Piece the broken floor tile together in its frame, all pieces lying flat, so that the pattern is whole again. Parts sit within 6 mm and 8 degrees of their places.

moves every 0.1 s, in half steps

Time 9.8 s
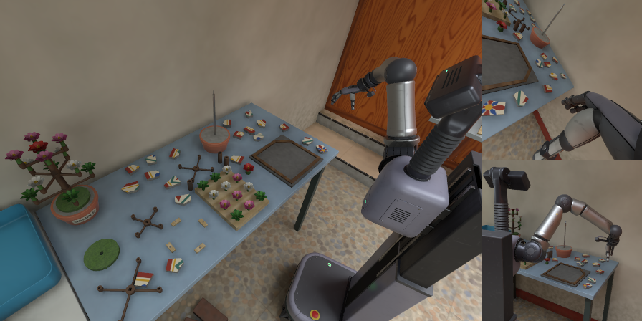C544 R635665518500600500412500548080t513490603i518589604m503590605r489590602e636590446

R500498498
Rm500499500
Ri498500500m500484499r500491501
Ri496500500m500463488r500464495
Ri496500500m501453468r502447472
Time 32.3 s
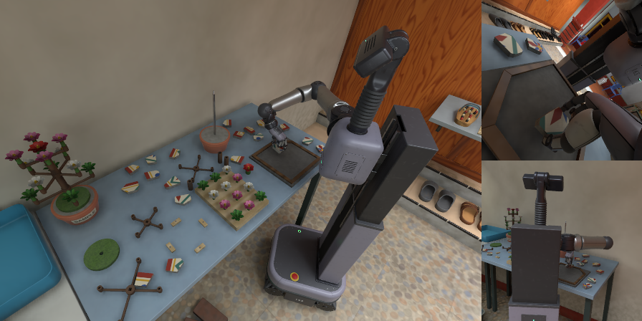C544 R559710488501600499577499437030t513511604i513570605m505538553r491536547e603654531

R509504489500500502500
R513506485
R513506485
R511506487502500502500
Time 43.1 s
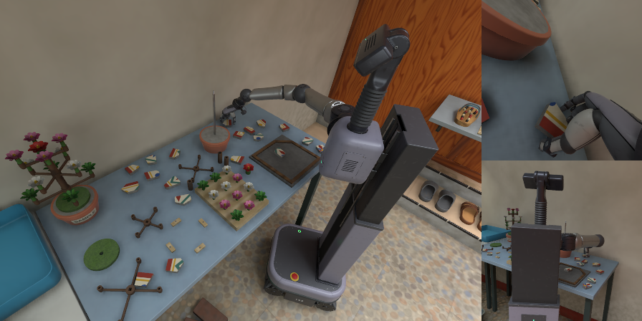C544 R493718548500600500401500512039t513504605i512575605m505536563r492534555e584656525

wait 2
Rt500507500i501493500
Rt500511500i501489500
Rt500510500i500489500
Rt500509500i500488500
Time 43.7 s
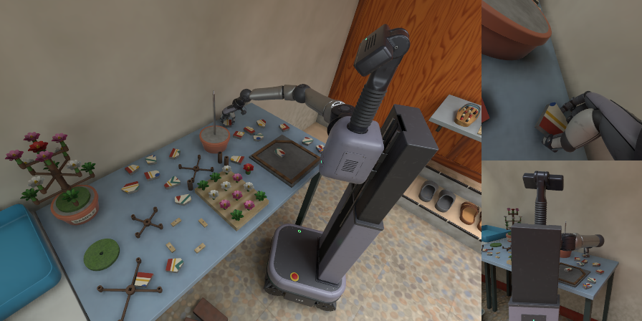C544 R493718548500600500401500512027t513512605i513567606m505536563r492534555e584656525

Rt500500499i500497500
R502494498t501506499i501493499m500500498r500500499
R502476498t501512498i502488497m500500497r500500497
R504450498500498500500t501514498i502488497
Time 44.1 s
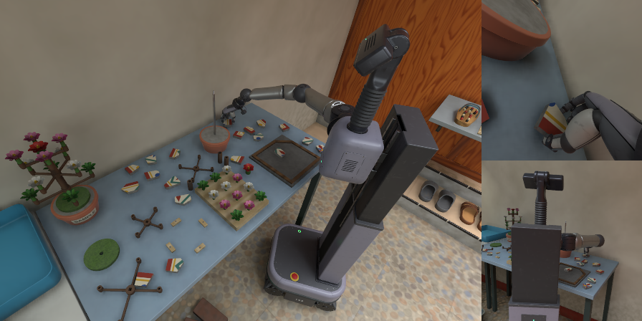C544 R493717548500600500401500511026t513511604i513564605m505536560r492534553e585655525

R512414491500494500500t501517497i501485497m500500497
R525390483500486500500t501516498m500500497r500500498
R556396461500474500500r500500498e574468526
R585418439500464500500m500500497r500500498
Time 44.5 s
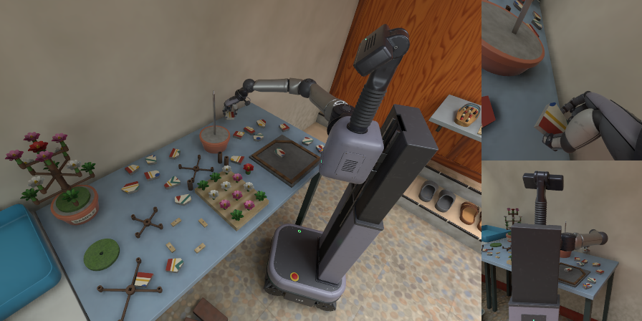C544 R497702545500600500400500503025t513512604i512564605m505536557r492534551e590650528

R603448414500456500500
R606472396500454500500m500500497r500500498
R595488377500452500500
R581496363500452500500
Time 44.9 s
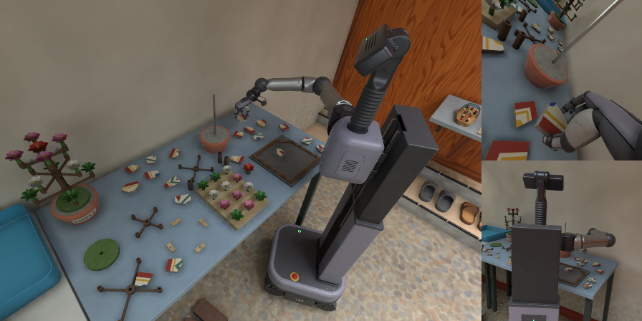C544 R513698530500600501402500479025t513512604i512564605m505536554r492534549e607648531

R558498353500452498500t500515497m500501499r500501498
R538500346498452498500
R515500345498452498500
R500500354498456498500
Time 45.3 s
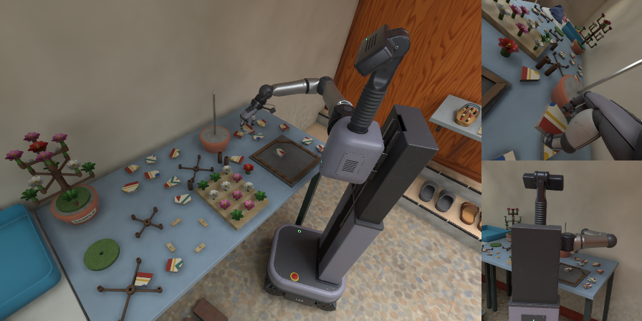C544 R518698506500600501411500455026t512512604i512564605m505537553r492535547e611648531

R489498378500462500500r500501500
R487498407500472500500
R491500440500482500500
hold
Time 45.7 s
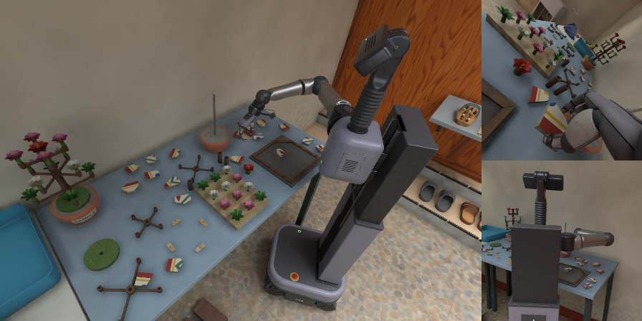C544 R516698492500600501419501442026t512512604i512564605m505537553r492536547e604647531

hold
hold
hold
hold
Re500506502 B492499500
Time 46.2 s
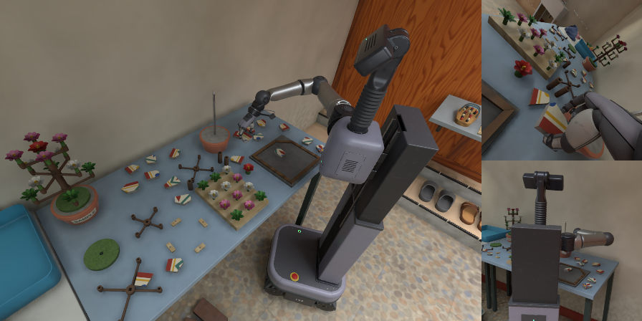C544 R516698491500600501419500441026t512512604i512564605m505537553r492536547e603647531

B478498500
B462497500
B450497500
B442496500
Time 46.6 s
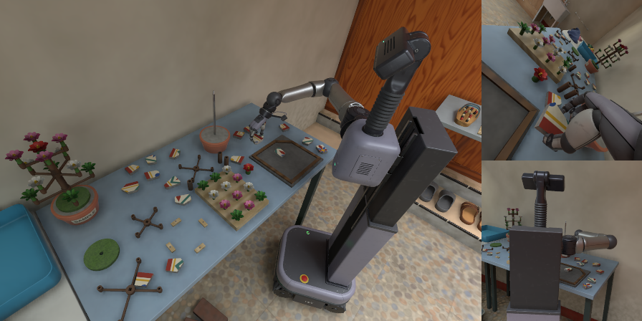C544 R533698488500600501419500441026t512512604i512564605m505537553r492536547e617648528

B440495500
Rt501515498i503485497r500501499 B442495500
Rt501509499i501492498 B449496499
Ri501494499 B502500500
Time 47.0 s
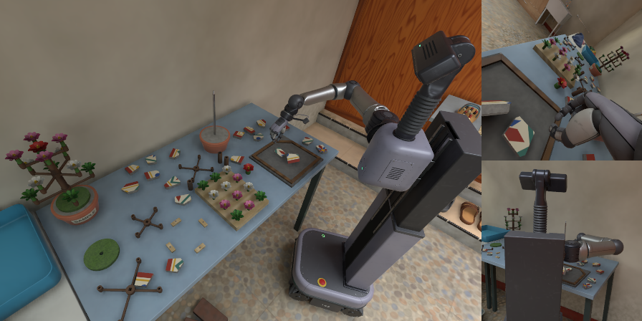C544 R556697484500600501419500441000t513529602i514547602m505537553r492536547e640648524

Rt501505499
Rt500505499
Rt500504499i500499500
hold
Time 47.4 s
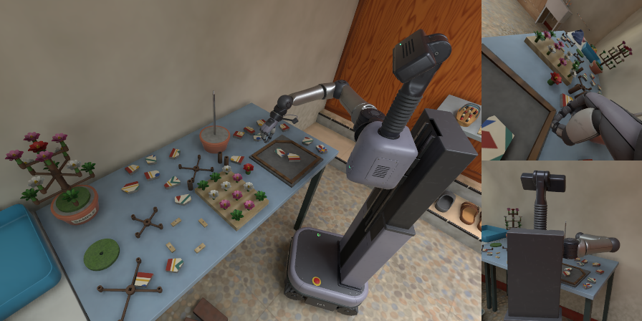C544 R545699486501600500419501441000t513534601i515545602m505537553r492537546e633648525

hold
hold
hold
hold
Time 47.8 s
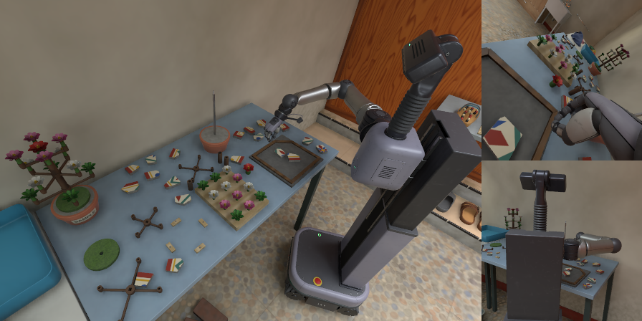C544 R547698486500600501419501441000t513534601i515545602m505537553r492537546e634648525

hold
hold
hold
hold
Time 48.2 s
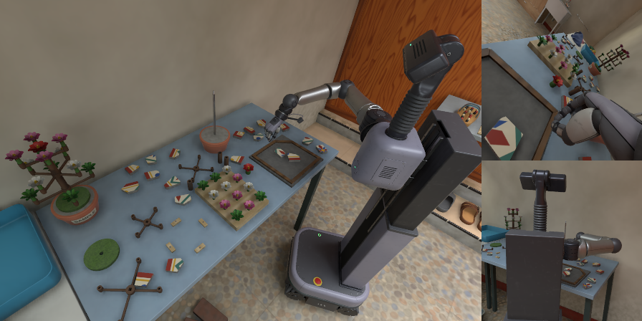C544 R547698486500600501419500441000t513534601i515545602m505537553r492537546e635648525

hold
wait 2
Rt500489503i498512503m500499507r500498507
hold
Rt499489503
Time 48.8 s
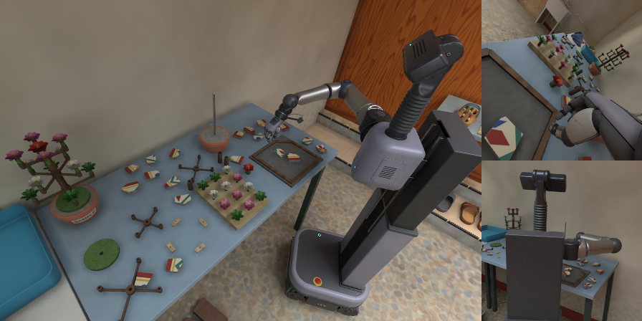C544 R547698486500600501419500441005t513527603i513554605m505536558r492535552e635648525

R508498498498502498500t499490501i499508501r500499504
R524498495494506496500t500485500i500514500m500500502
R550498491485514491500t500479500i500520500
R581500487477522485500t500480500i500519500m500500502
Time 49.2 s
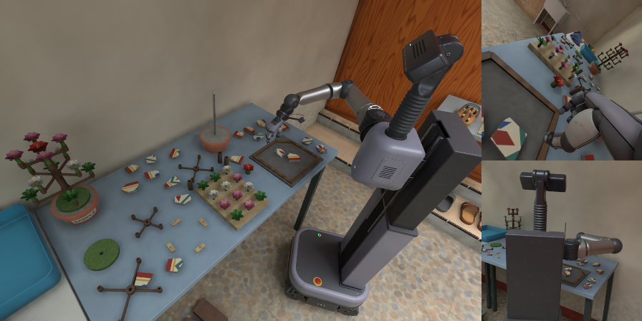C544 R550698485502600498417500444029t513511605i513569605m505536561r492534555e637648525

R605502484469530482500
R621506481465534480500
R617512482463534482500
R593522483467528486500
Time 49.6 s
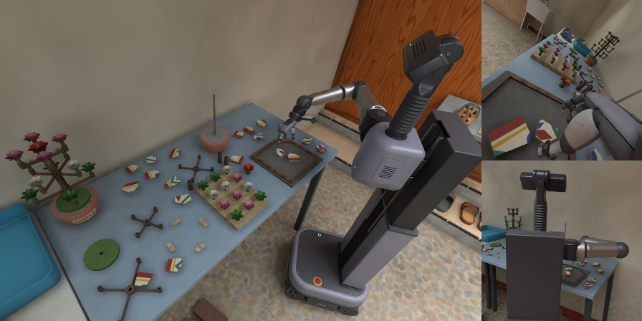C544 R568699482509597479409500458048t513497604i513581605m505536562r492534555e654649525

R563528488475520489500
R534522492486512493500
hold
hold
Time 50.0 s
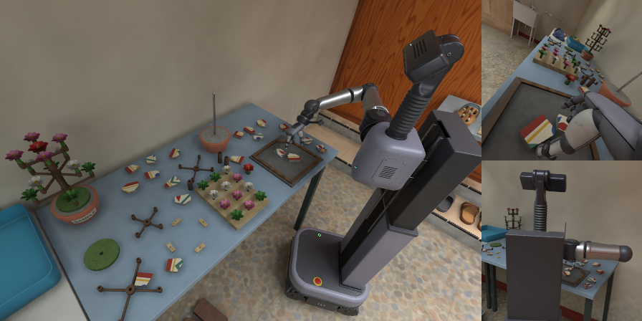C544 R576702480511594468406500467049t513497604i513581605m505536562r492534555e663650523

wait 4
R498500500
hold
hold
R498500498
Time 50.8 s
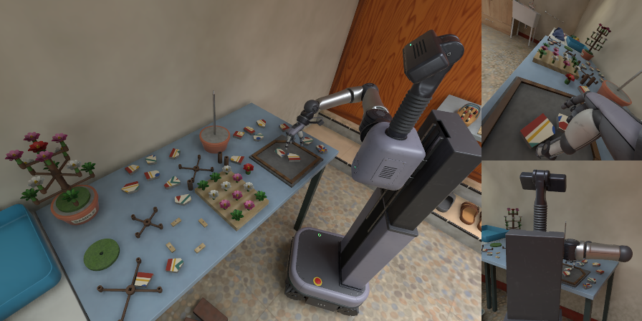C544 R576702481511594468406500467049t513497604i513581605m505536562r492534555e663650523

hold
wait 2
R500516496498500500500
R502532492496500500500
R503546490494498500500
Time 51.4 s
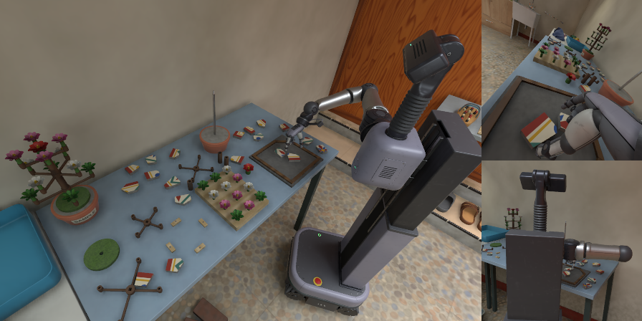C544 R576705480511594467406500467049t513497604i513581605m505536562r492534555e662650523

R503552486494498502500
R503552484
R503550484
R503540486498500500500
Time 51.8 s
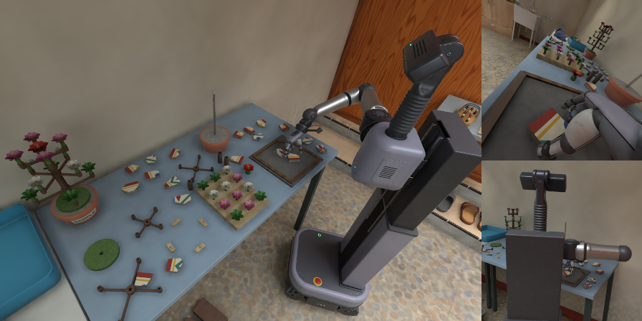C544 R576713478511593465406498466049t513497604i513581605m505536562r492534555e660650524

R503530488
hold
hold
hold
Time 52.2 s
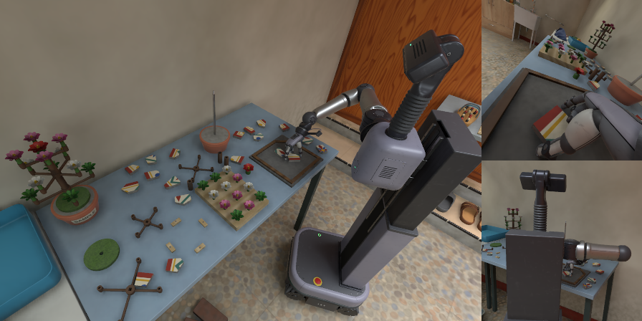C544 R577716477511593464406498466049t513497604i513581605m505536562r492534555e659651524

R500500498
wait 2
R500502500489500491500t500509500i500492500
R500504500481500483500t500513500i500489500
R500502500481500483500t500512500i500489500
